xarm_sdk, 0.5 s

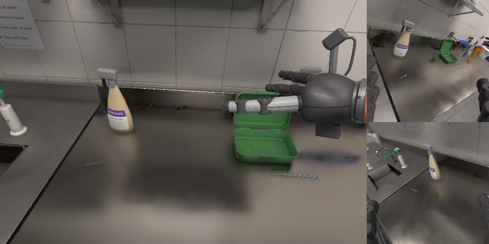R 275 -550 386, 82 46 -35, 43 -89 -17, 126, tips 0 -76 145, 23 101 130, 0 74 147, -23 101 130. L 436 108 363, 37 -90 -23, -80 -43 41, 126, tips 0 76 145, 23 -74 147, 0 -74 147, -23 -74 147. Base. Camera -6 -309 602, 73 -27 -63, -33 -94 1
right.set_servo_cartesian([274.5, -550.4, 386.2, -154.4, -67.4, 1.9])
right.set_gripper_position(850)
right.move_thumb(0.0, -75.7, 145.0)
right.move_index(23.0, 101.2, 130.5)
right.move_middle(0.0, 73.6, 146.7)
right.move_ring(-23.0, 101.2, 130.5)
left.set_servo_cartesian([435.9, 107.6, 363.2, 119.0, -62.2, -3.7])
left.set_gripper_position(850)
left.move_thumb(0.0, 75.8, 144.9)
left.move_index(23.0, -74.1, 146.5)
left.move_middle(0.0, -74.1, 146.5)
left.move_ring(-23.0, -74.1, 146.5)
base.move(0.0, 0.0, 0.0)

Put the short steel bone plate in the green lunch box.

right.set_servo_cartesian([296.1, -503.6, 347.8, -169.2, -61.8, 21.6])
right.set_gripper_position(675)
right.move_thumb(0.0, -60.1, 144.5)
right.move_index(23.0, 102.4, 129.2)
right.move_middle(0.0, 55.8, 146.1)
right.move_ring(-23.0, 102.4, 129.2)
left.set_servo_cartesian([435.9, 107.5, 363.2, 119.0, -62.2, -3.7])
